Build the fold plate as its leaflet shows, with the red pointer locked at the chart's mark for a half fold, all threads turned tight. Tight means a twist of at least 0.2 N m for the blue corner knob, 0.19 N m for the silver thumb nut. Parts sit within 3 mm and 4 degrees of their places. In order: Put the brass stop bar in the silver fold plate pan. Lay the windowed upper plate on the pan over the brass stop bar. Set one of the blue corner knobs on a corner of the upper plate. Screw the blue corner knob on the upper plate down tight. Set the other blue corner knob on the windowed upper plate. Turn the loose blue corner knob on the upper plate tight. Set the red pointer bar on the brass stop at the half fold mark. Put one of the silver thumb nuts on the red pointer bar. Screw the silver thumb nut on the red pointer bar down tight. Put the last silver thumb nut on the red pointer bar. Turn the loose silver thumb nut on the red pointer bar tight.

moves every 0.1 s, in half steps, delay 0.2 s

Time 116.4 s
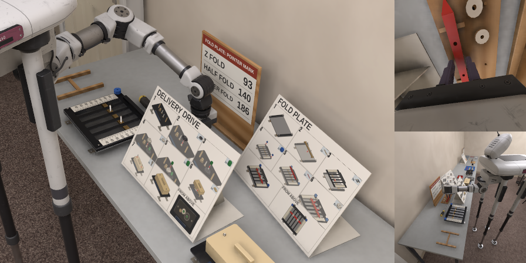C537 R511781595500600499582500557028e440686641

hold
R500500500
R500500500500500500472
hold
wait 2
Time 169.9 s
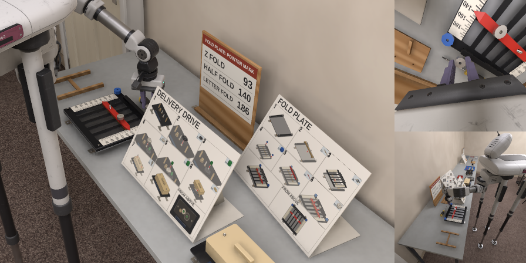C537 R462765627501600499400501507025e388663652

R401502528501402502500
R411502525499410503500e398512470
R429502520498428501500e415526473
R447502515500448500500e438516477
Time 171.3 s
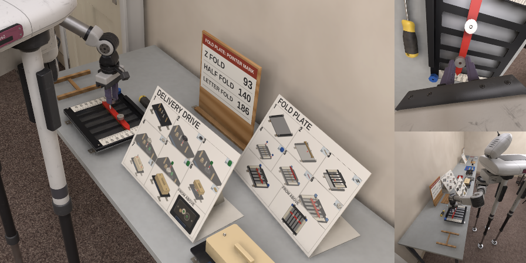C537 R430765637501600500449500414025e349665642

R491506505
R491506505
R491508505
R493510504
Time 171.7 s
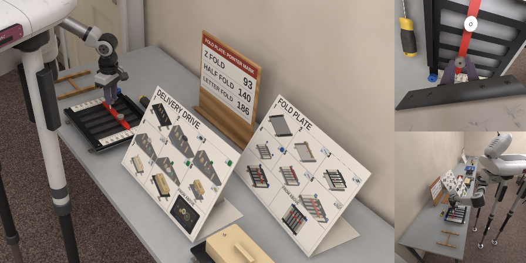C537 R429766638501600500449500414025e348666642

R493510504
R496510502
R500510500
R502512499
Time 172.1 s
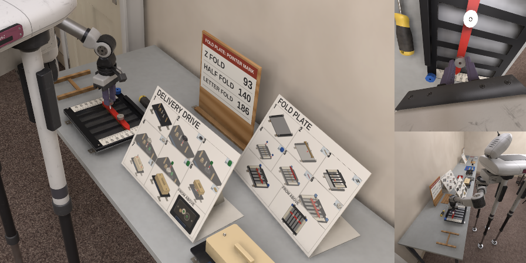C537 R427768638501600500449500414025e347667642

R500512500
R498510501
R498508501
R500504500
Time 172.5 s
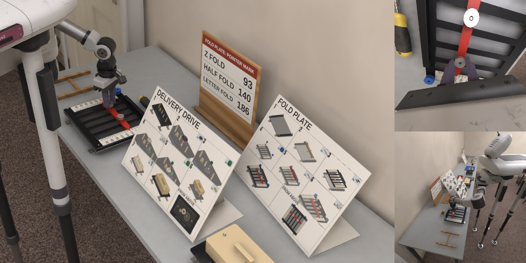C537 R427770638501600500449500414025e347668642

hold
hold
R498502501500546500500
R498502501501592502500
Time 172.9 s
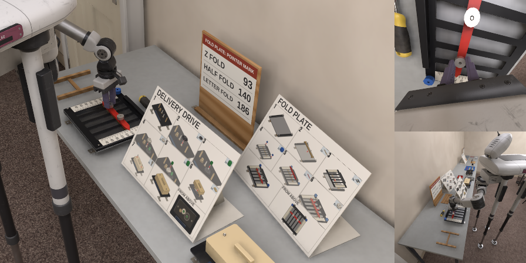C537 R427771639501600500449500414025e348669643

R498502501501614502500
R498502501501616502500
R500502500501616502500
R498502501501616502500
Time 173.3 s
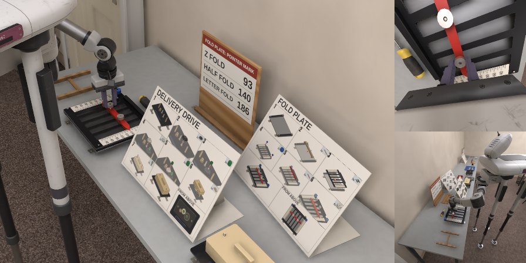C537 R427771639501600500409501460025e349667643

R498502501501616502500
R498502501501616502500e493512499
R498502501501616502500
R498502501501614502500
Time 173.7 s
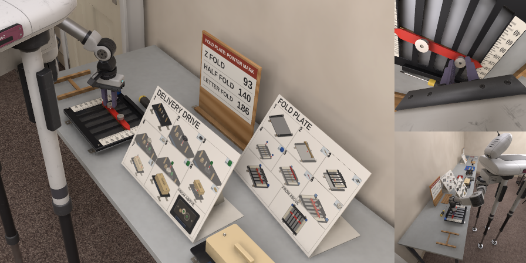C537 R428771639501600500409501541025e350664643

R498502501501614502500
R498502501503616501500
R498502501503616501500
R498502501503616501500e488518499
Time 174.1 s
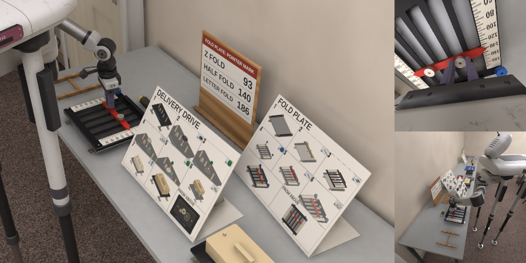C537 R428771639501600500468501595025e350664642

R498502501501616502500e487524500
R498502501501616502500
R498502501503616501500
R498502501503614501500
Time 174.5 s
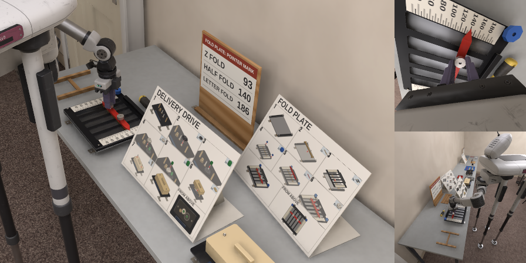C537 R428771638502600499558500582025e349666642

R498502501502614499500
R498502501500616500500e496508500
R498500501500616500500e488522499
R498500501502614499500
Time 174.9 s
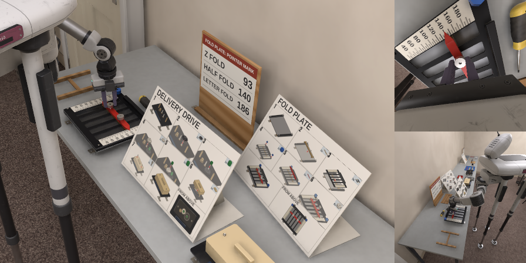C537 R427771638502600499597499523025e350664642

R498500501503614501500
R498500501501616502500
R498500501501616502500
R498500501501610502510
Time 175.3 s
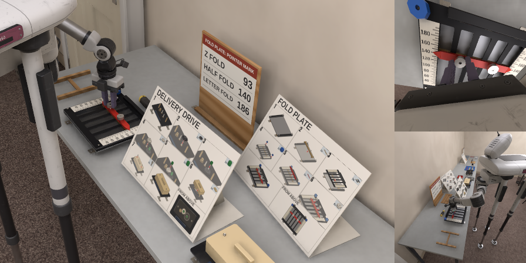C537 R427771638501600499582498443025e349665642

R498500501501580502507
R498500501500546500500
R500500500500520500500
hold
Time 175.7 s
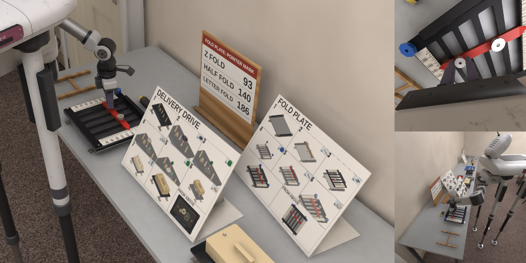C537 R427771638501600499529498404025e351663643

hold
hold
hold
hold
R500502500500452500500
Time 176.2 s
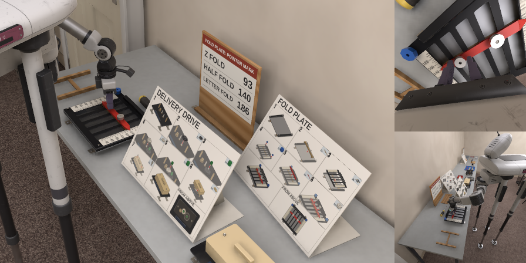C537 R427771638501600499524499403032e351662643

R500502500500402500500
R500500500500380500500e488518499
R500500500500378500500
R500502500500378500500
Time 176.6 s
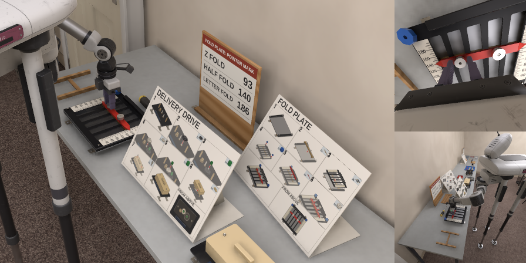C537 R427772638501600499564498423032e351663643

R500502500500378500500
R501500502500378500500
R500500500499378498500
R500502500499378498500
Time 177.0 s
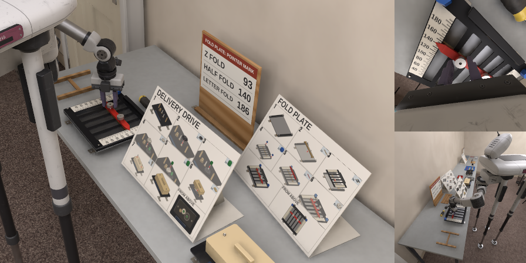C537 R427772639501600500599499511032e348667643

R498502501500378500500e486524499
R498500501500380500500
R500502500500380500500
R500502500500378500500
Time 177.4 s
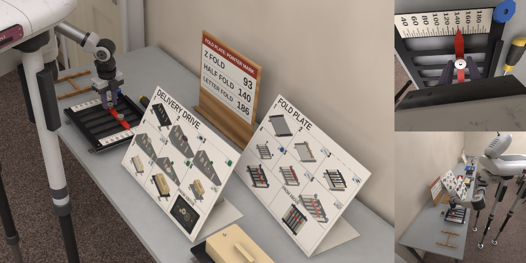C537 R427772639502600500555499584032e346672642

R500502500499378498500
R500500500499378498500
R500500500500378500500e487532498
R500502500500378500500
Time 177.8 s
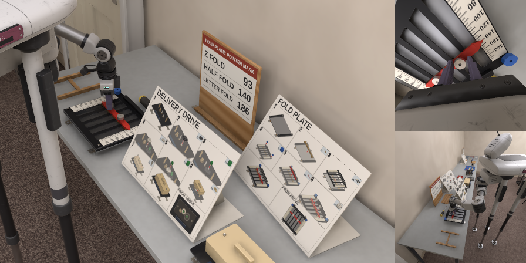C537 R427772639502600500481500598032e344675642

R500502500500378500500
R500500500500378500500
R500500500500378500500
R500502500500378500500
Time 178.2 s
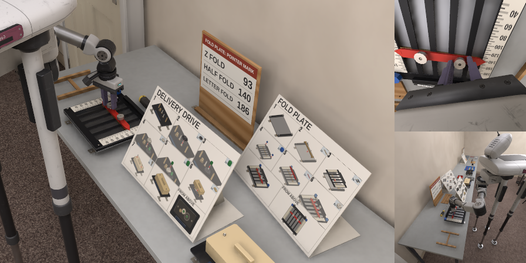C537 R427772639501600500412501548032e342682641

R499502498500378500500
R499502498500378500500
R500502500500386500468
R500502500500416500500
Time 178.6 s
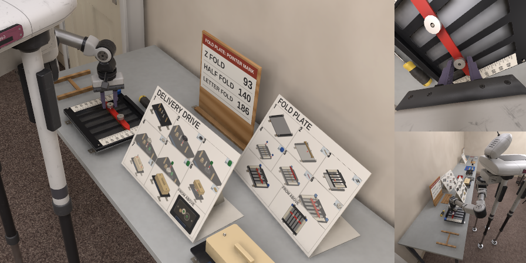C537 R427773639501600500407501463032e340688641

R500500500500452500500
R500500500500480500500
hold
hold
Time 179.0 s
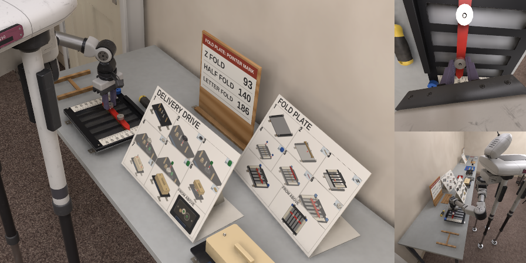C537 R427773639501600500439501421025e339692640

R499500498498500501500
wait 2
R499500498500548500500
R499500498500598500500
R499500498498620501500
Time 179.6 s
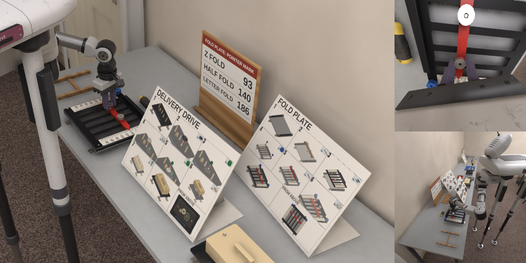C537 R428773639501600500437500422025e339693640

R499500498500622500500
R497500499500624500500
R497500499501624502500e509474504
R497500499501622502500
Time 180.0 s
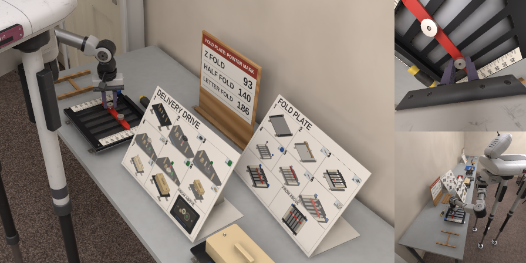C537 R428773639501600500400501495025e341686641

R497500499501622502500
R497500499501622502500
R497500499501624502500
R496500500501624502500
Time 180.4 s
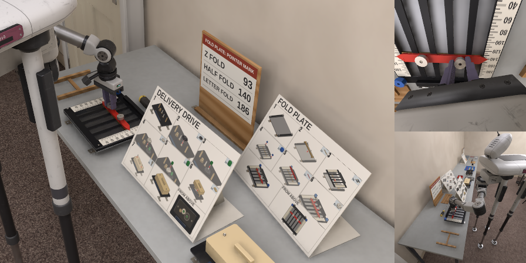C537 R428773639502600500432501573025e343681642

R496500500501622502500
R496500500503622501500
R496500502503622501500
R496500502503624501500
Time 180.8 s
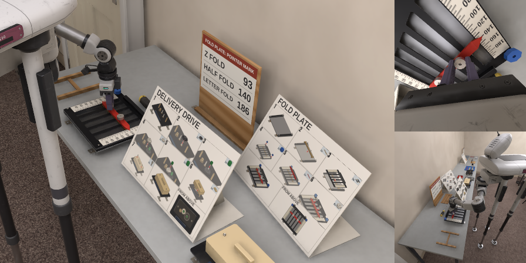C537 R428773639502600499512500599025e345675642

R496500502503624501500
R496500502503622501500
R497500504503622501500
R497500504503624501500
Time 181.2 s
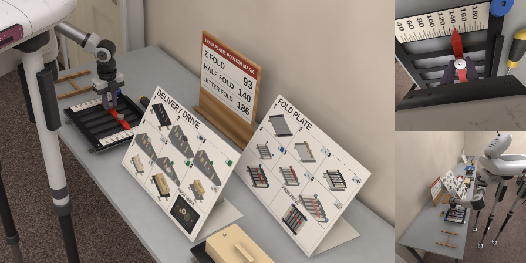C537 R428773638502600499584499554025e347670643

R497500504502624499500
R499500503502622499500
R499500503502622499500
R499500503502622499500
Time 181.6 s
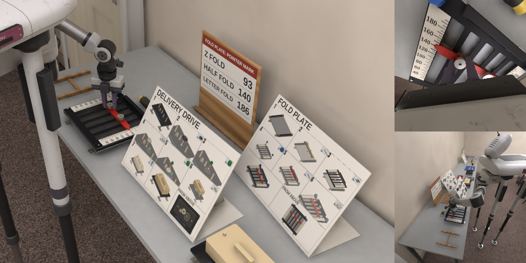C537 R427773638501600499592498460025e351665643

R499500503502616499510
R501500502502586499507
R501500502502550499500
R501500502500522500500
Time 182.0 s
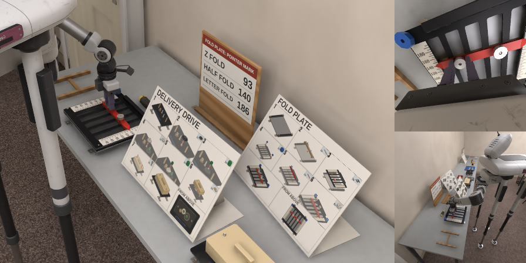C537 R427773638501600499538499407030e352662643

hold
hold
hold
hold
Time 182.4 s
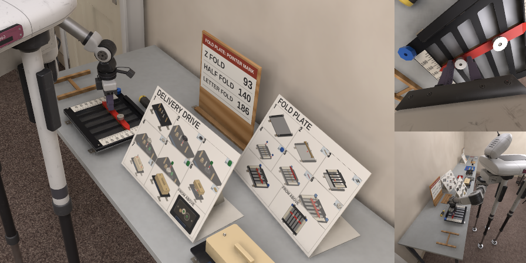C537 R427773639501600499529499404032e353662643

hold
R499500498500452500500
R499500498500402500500e486516499
R500500500500380500500
R501500502500378500500
R501500502500378500500
